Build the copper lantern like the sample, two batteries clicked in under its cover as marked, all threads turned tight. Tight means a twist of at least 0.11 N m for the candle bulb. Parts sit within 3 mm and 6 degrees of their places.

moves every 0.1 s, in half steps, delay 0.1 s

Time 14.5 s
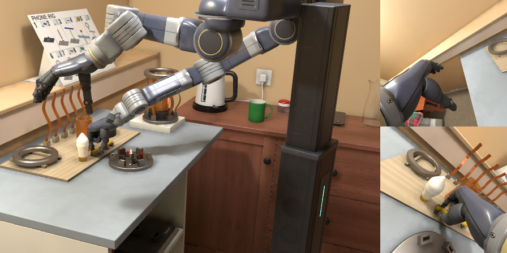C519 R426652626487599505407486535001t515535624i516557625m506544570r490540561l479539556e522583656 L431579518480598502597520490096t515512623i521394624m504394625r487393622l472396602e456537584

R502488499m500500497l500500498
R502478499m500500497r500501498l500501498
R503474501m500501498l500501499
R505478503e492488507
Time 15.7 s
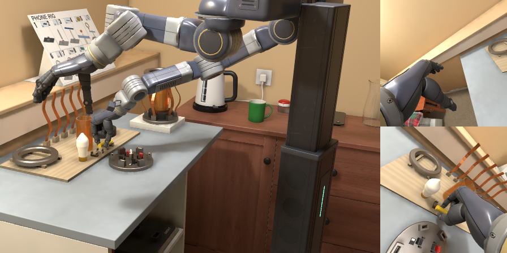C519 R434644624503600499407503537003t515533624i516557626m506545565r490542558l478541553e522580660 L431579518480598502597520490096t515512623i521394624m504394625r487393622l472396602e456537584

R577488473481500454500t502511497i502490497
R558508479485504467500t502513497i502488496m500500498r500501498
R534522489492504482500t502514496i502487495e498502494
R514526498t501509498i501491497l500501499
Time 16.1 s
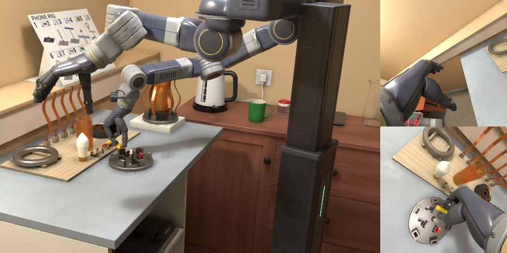C519 R449643619531594487413534535002t515534624i516557626m506545564r490543557l478541552e522580661 L431579518480598502597520490096t515512623i521394624m504394625r487393622l472396602e456537584

R504514501499500498500t501507498i501493498
R505504503m500500501r500499501l501500501
hold
Rt501507498m500500502
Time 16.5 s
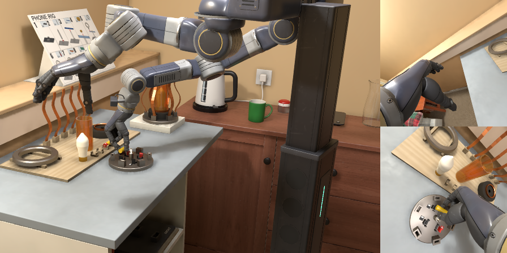C519 R450646619533593486414536535003t515534624i516558626m506545564r490543557l478542552e522580660 L431579518480598502597520490096t515512623i521394624m504394625r487393622l472396602e456537584

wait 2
R504504499500498500500
R505512496498496501500
R506518498
R504518501
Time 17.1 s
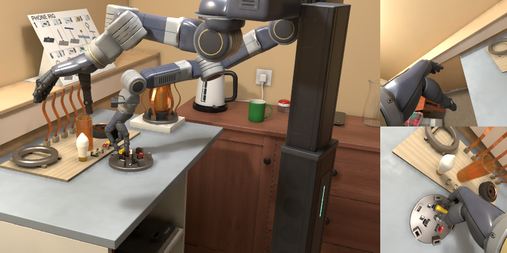C519 R450648618533593486413536534003t515534624i516558626m506545565r490542557l479541552e523581660 L431579518480598502597520490096t515512623i521394624m504394625r487393622l472396602e456537584

R504512501
Rt501507498i502490497
Rt501509497i502489496m500500499
Rt501510497i502487496m500500498r500501499l500500499
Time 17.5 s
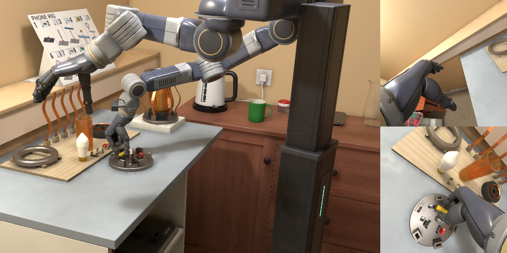C519 R450650619533593486413536534002t516535624i516558626m506545565r490542557l479541552e523582660 L430579518480598502597520490096t515512623i521394624m504394625r487393622l472396602e456537584

Rt500499500i499503500m500500501r500500499l501500500
Rm500500501r500499500
Rr500500501
Ri500503500
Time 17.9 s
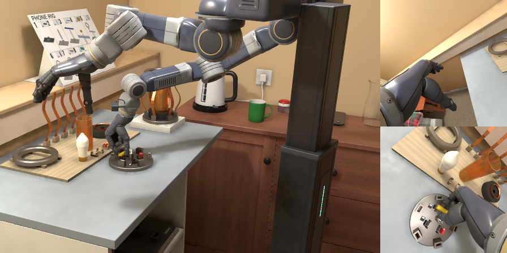C519 R450650619533593486413536534003t515535624i515561626m507545565r490542558l479541552e523582660 L431579518480598502597520490096t515512623i521394624m504394625r487393622l472396602e456537584

Rt500499500
Ri499503500
Ri499504500
hold
Ri499505501
Ri499507501
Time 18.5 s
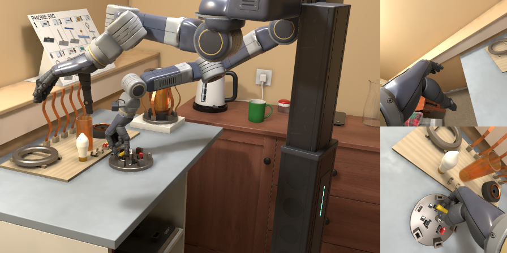C519 R450650618533593486413536534004t515536623i515564626m507545565r490542558l479541552e523582660 L431579518480598502597520490096t515512623i521394624m504394625r487393622l472396602e456537584

hold
Rt500499501
hold
R503498501i499507501
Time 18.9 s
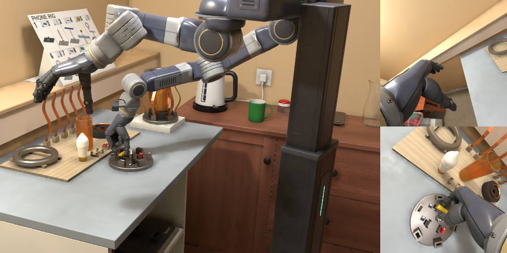C519 R451650618533593486413536534004t515536624i515565626m507545565r490542558l479541552e523582660 L431579518480598502597520490096t515512623i521394624m504394625r487393622l472396602e456537584

R501488502
R501476502501496502500i499507501
R500478500502484506500
R504486501503468510500i501500500
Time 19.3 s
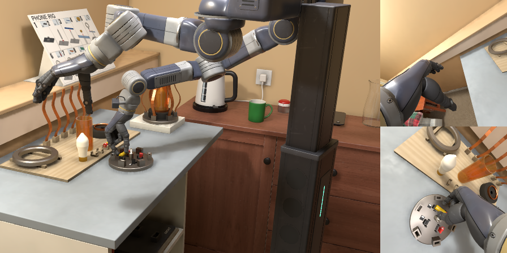C519 R450647618532594487412535531009t515535624i514572627m507545565r490542558l479541552e523582660 L430579518480598502597520490096t515512623i521394624m504394625r487393622l472396602e456537584

R506492500504454513500i502502500
R508494499503446516500i502503500e521504531
R509494501499442517500i502503500e524504536
R509496501497442518500i502503500e528508535
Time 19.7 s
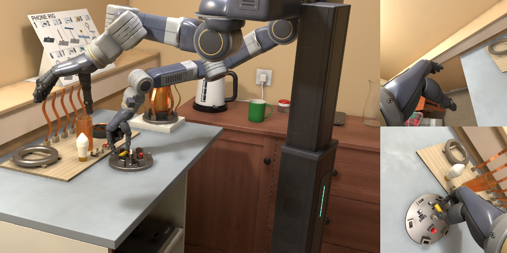C519 R451646619525597500403525498010t515535624i516575627m506545565r490542558l479541552e526582666 L431579518480598502597520490096t515512623i521394624m504394625r487393622l472396602e456537584

R508496498495442518500i502503500e529508531
R508494499495440518500e528508527
R508494504493440517500e527506525
R508496506490442516500
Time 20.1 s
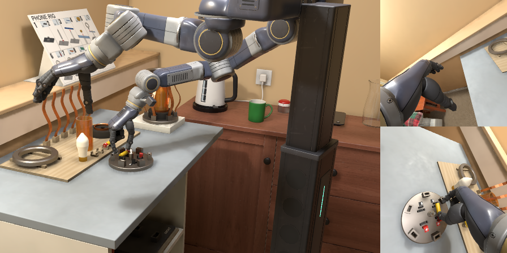C519 R451645619510599505412511454012t515535624i518578627m506545565r490542558l479541552e532584673 L431579518480598502597520490096t515512623i521394624m504394625r487393622l472396602e456537584

R508496506488442514500
R508496506488440514500
R506496506487444513500
R506496504488450508500
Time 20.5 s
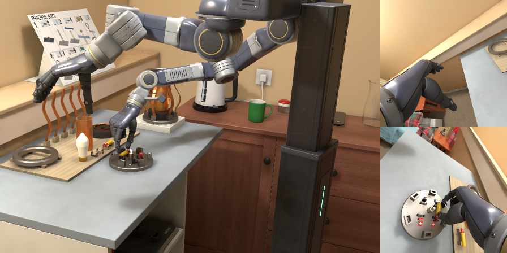C519 R452645620499600498440497420012t515535624i518578627m506545565r490542558l479541552e536586676 L431579518480598502597520490096t515512623i521394624m504394625r487393622l472396602e456537584

R507496502490460507500
R504496501491472505500
R504498501496484501500
hold
